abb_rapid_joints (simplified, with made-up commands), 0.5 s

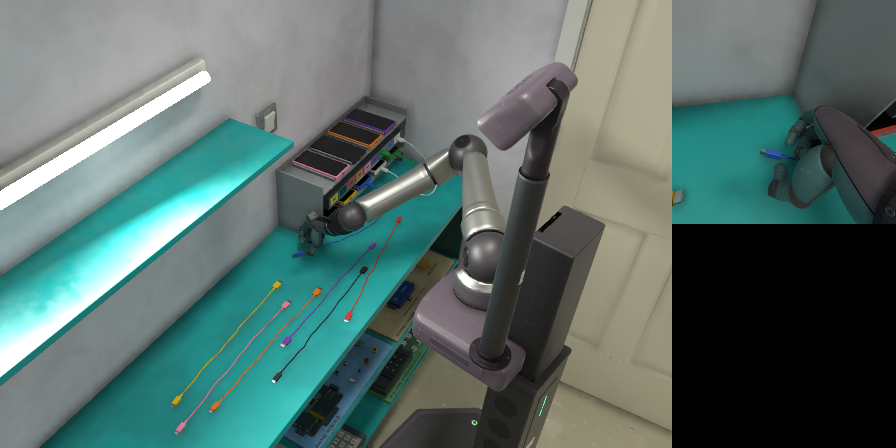R joints 47 82 62 104 40 -42 -57, 626 42 833, 19 40 -90, 90 -43 0, 14, tips 17 26 106, 17 67 107, 6 43 74, -10 40 66, -22 39 60. Torso joints 716. Base. Camera -438 1069 2165, 52 -57 -64, -73 -68 1
MoveAbsJ [46.7,81.7,62.3,103.5,40.0,-42.0,-57.4], v10, fine, tool0;
g_MoveTo 14.0;
Set_thumb [17.3,26.4,106.4];
Set_index [17.2,67.3,107.4];
Set_middle [6.4,43.5,74.3];
Set_ring [-9.6,40.3,65.7];
Set_little [-21.6,39.2,59.5];
Set_torso [715.5];
Set_base [0.0,0.0,0.0];

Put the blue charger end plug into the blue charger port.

MoveAbsJ [45.1,84.4,60.6,100.9,37.4,-39.8,-57.9], v50, fine, tool0;
g_MoveTo 14.2;
Set_thumb [17.3,26.3,106.5];
Set_index [17.6,67.9,107.7];
Set_middle [6.4,43.6,74.7];
Set_ring [-9.7,40.3,65.8];
Set_little [-21.4,39.3,59.3];
